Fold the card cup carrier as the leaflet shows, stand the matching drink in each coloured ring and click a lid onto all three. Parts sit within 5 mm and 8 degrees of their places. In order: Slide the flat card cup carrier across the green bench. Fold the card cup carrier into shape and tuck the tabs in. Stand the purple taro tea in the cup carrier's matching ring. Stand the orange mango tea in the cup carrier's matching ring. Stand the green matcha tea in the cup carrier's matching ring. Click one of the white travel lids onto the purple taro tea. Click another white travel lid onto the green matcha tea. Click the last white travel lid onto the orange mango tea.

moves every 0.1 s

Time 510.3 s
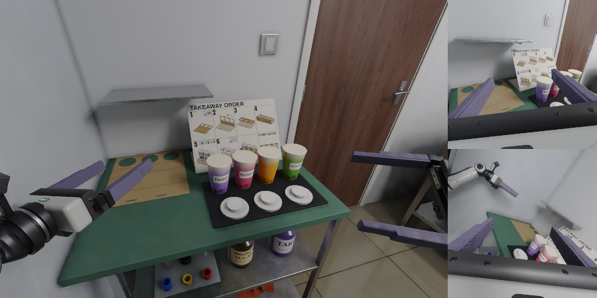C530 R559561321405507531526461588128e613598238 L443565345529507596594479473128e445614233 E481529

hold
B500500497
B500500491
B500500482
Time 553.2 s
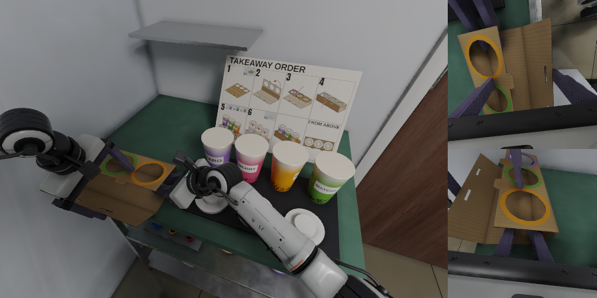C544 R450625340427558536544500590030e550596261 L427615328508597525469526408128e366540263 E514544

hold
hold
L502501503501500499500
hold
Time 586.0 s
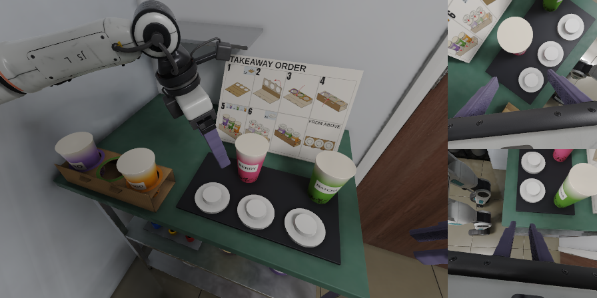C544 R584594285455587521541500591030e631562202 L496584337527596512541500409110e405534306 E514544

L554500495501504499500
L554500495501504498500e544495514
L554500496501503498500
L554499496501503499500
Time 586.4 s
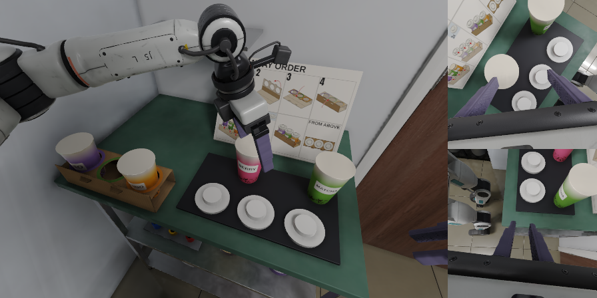C544 R584595285455587521541500591030e631562202 L520584336529595511536500407110e425532313 E514543

L555500495500504499500
L555500495501504498500
L554500495501504498500
L551500496501503499500
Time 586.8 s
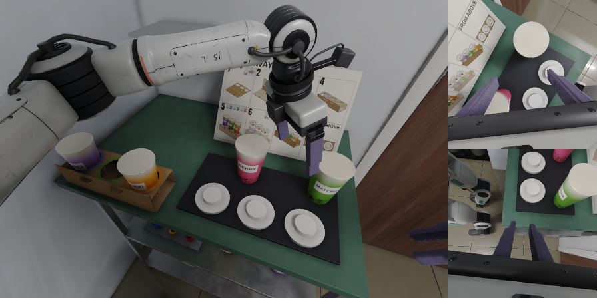C544 R584595285454587521541500591030e631562202 L545584333531595509530500405110e448532314 E514544

L548500496501503499500
L542500497501503499500
L535499498501502499500
L524499499501501499500
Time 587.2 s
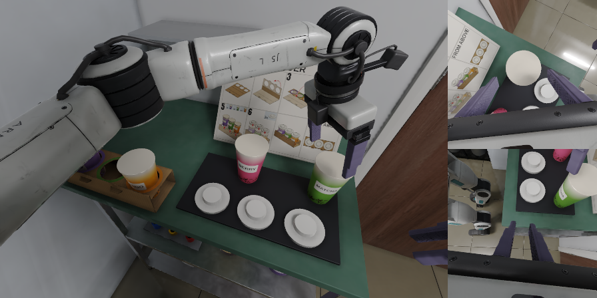C544 R584595285454587521541500591030e631562202 L562584332531595509527500404110e467531309 E514544

L510500499
L502500500
L499500501500500499500
hold
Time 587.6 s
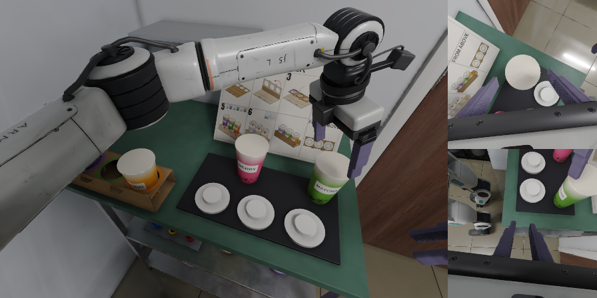C544 R584595285454587521541500591030e631562202 L563584332532594509527500404110e469531309 E514544

L500500500
L503507500500500500493
L507519502
L510528503
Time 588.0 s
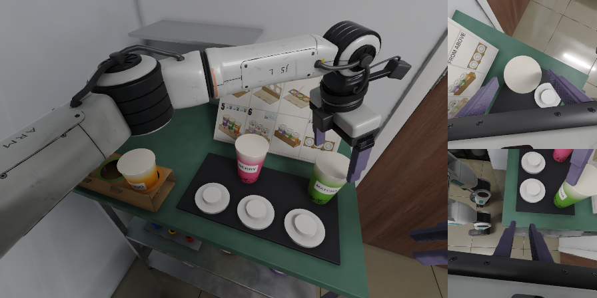C544 R584595285454587521541500591030e631562202 L565590333532594509527500404110e471533308 E514543

L510528503
L509524502
L507520502
L505514501
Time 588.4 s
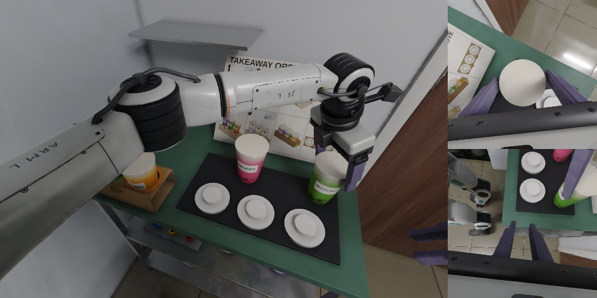C544 R584595285454587521541500591030e631562202 L569600333532594509527500404103e475539306 E514543

L502506502
hold
L500500500
hold
L500500500500500500485
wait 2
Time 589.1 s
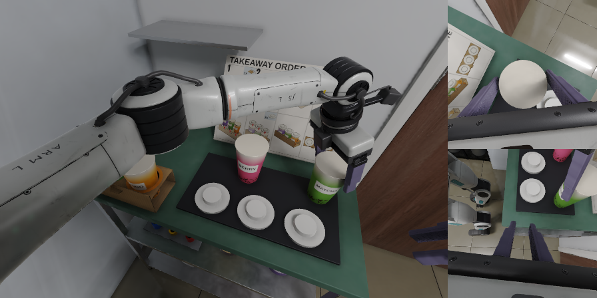C544 R584595285454587521541500591030e631562202 L569601334532594509527500404103e475539306 E514544

hold
hold
hold
L499492500
L500477500
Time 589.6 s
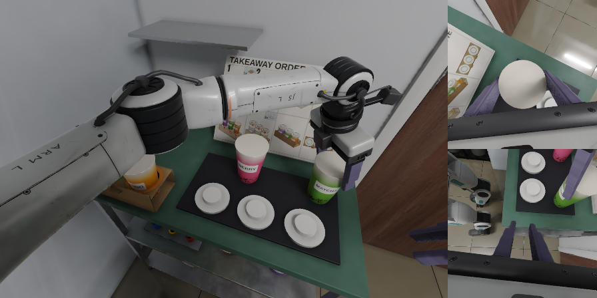C544 R584595285454587521541500591030e631562202 L569600334532594509527500404091e475539306 E514543

L501464500
L500458499
L500467499
L500484499
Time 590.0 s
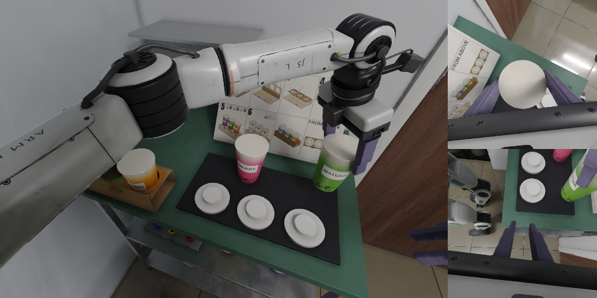C544 R584595285454587521541500591030e631562202 L569585334532594509527500404091e476531305 E514544

hold
hold
hold
hold
L482496493
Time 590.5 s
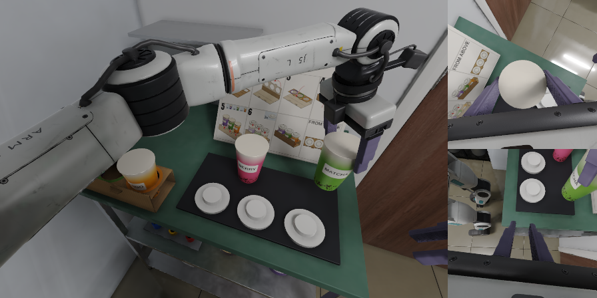C544 R584595285454587521541500591030e631562202 L569585333532594509527500404091e476531305 E514544

L463493485
L452491482
L451491480
L451492479
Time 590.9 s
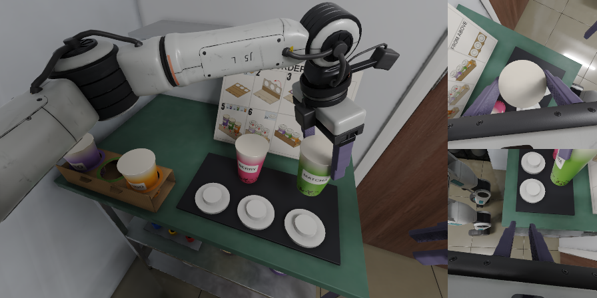C544 R584595285454586521541500591030e631562202 L551582326533594510527501404091e455530313 E514544

L450492479
L449491479
L449491479
L450492479
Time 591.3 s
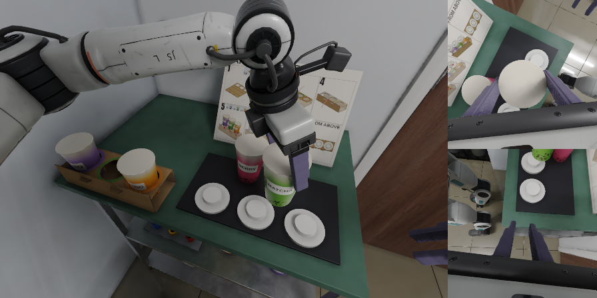C544 R584595285454586521541500591030e631562202 L529579317533594510527501404091e433529314 E514544

L451492479
L450492480
L449491480
L449492482
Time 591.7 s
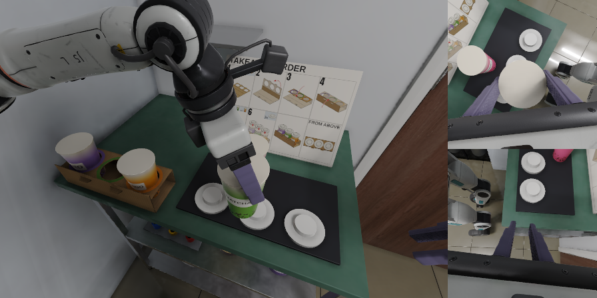C544 R584595285454586521541500591030e631562202 L507576308533594510527500404091e413529309 E514544

L448493486
L447495491e449502471
L446496495500499501500e448504465
L446497501e451506460
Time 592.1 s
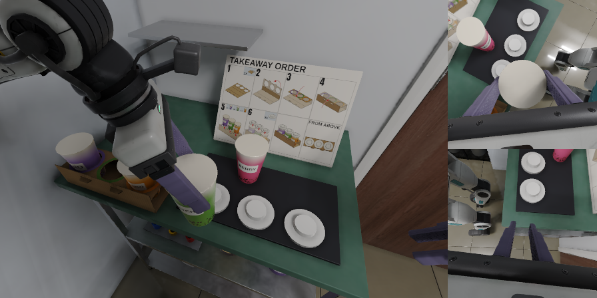C544 R584595285454586521541500591030e631562202 L485574304533594510527501404091e390531296 E514543

L446499506e455509456
L447500511499500500500e461507453
L448501514
L449501516
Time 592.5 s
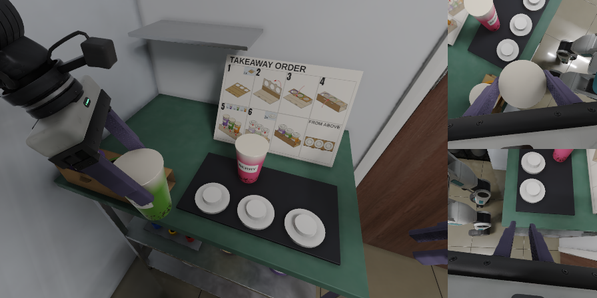C544 R584594285454586521541500591030e631562202 L461574308533594509527500404091e373534275 E514544

L449501516
L449501516
L449502516500499501500
L449501517
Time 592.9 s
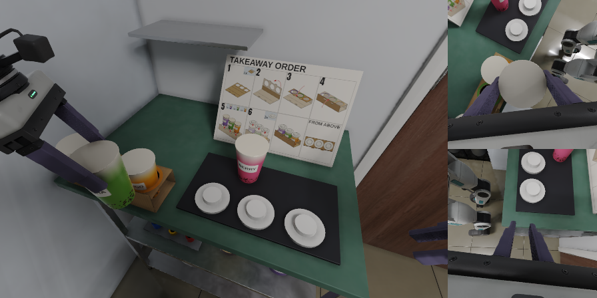C544 R584594285454586521541500591030e631562202 L439575315533594509528500404091e366536259 E514544

L450501516
L453501515
L458501513
L464501511
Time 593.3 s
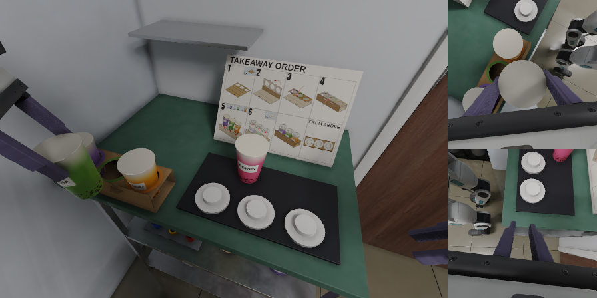C544 R584594285454587521541500591030e631562202 L418576321533594509528499404091e364536251 E514544

L472500509
L485499505
L496499502
hold
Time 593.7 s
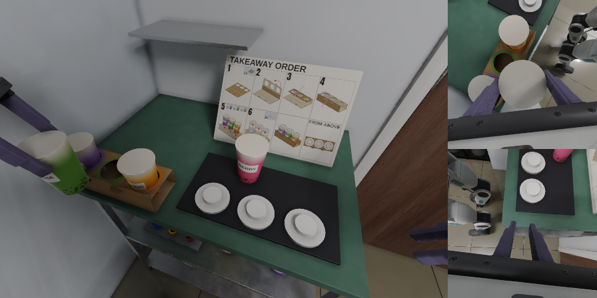C544 R584594285454587521541500591030e631562202 L410577323532594509528500404091e364536250 E514544

hold
L509498515
L518498531
L524499540
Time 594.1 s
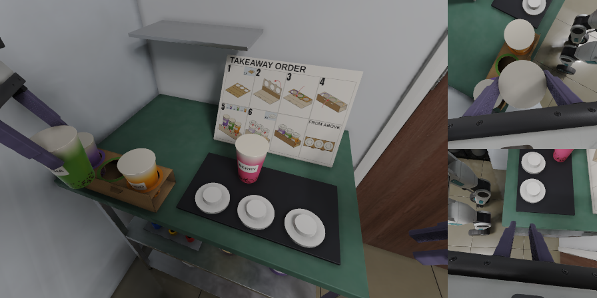C544 R584594285454587521541500591030e631562202 L414577330532594509528499404091e365536258 E514543

L524501541e516501541
L518515532e513501527
L512530521e505504513
L505537510e500506502
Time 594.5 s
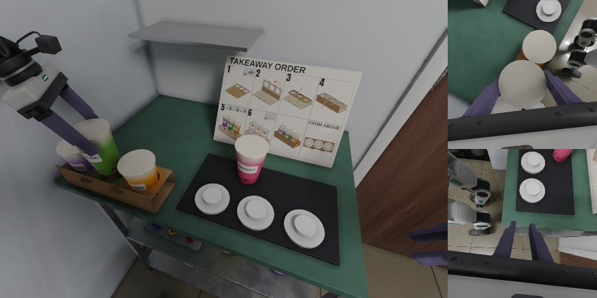C544 R584595285454587521541500591030e631563202 L422585344532594509528500404091e370538271 E514543

L501535503e498505497
L499531499e497503495
L499525499
L500517499
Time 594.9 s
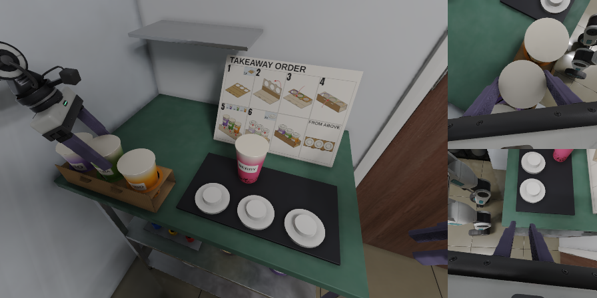C544 R584595285454587521541500591030e631562202 L422599345532594509528500404091e370539270 E514544

L500512499
L500505499
hold
hold
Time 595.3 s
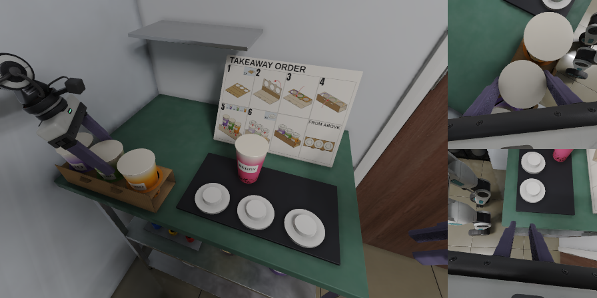C544 R584595285454587521541500591030e631562202 L422602345532594510528500404091e370540270 E514544

L500501500500500500517
hold
hold
hold
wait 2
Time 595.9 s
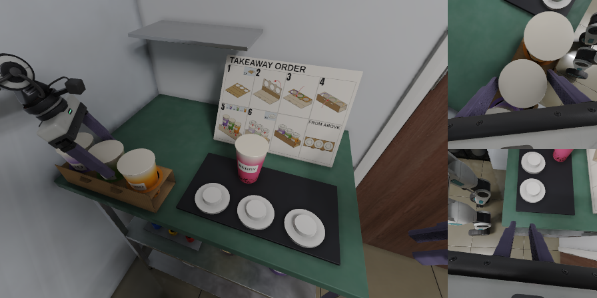C544 R584595285454587521541500591030e631562202 L422603345532594510528500404108e370540270 E514544

L499497499
L493481498
L490464497500499500500
L502458497500496500500
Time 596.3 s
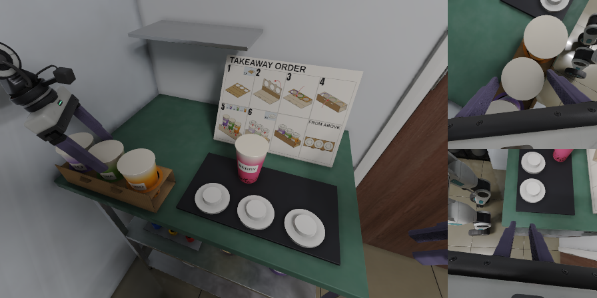C544 R584595285454587521541500591030e631562202 L420595344532594510529500404108e369539269 E514544

L519462499500492500500
L536474501499490501500
L547487502499488501500
L552498499500488500500
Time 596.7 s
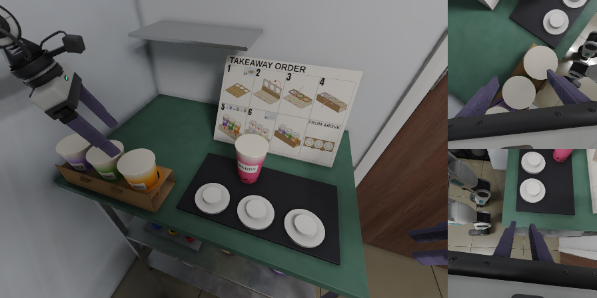C544 R584595285454587521541500591030e631562202 L434583345529595514543500410108e373538275 E514543

L552506495500487500500
L550513491499485500500e514500522
L549517490499483500500e517500523
L547519488500483500500e521504524
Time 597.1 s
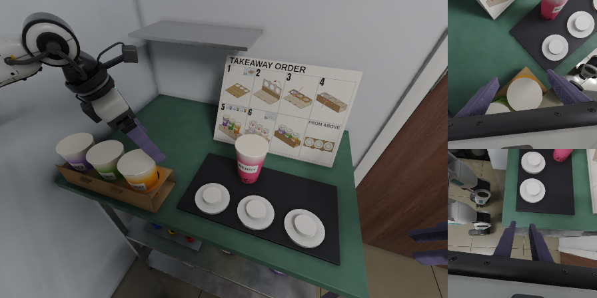C544 R584595285454587521541500591030e631562202 L456588342525595520562500421108e379538286 E514544

L546522487500484500500e524505526
L545523487499485499500
L545522487499486499500
L542521487500487500500
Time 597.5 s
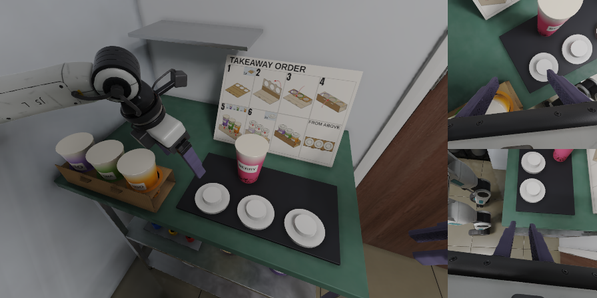C544 R584595285454587521541500591030e631562202 L476597336519595524578500438108e392541298 E514544

L538518488500488500500
L532516490500490500500
L525513492500492500500
L514507495
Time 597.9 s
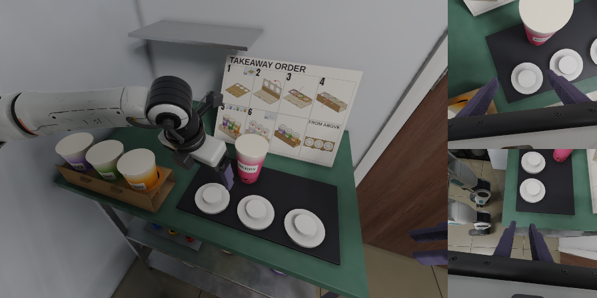C544 R584595285454587521541500591030e631562202 L491604332515595527587501450108e406545307 E514544

hold
hold
hold
hold
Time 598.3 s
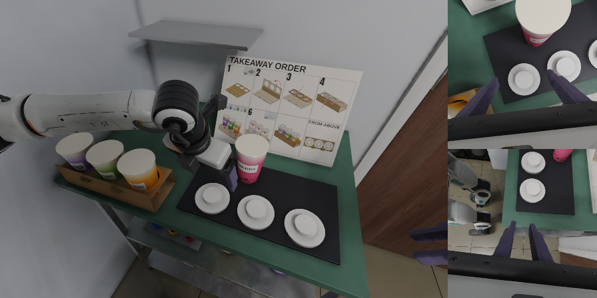C544 R584595285454587521541500591030e631562202 L492605331515595527587500451108e407545307 E514544

L500515501500500500460
L500530501500499500460
L500533501500500500460
L500528501
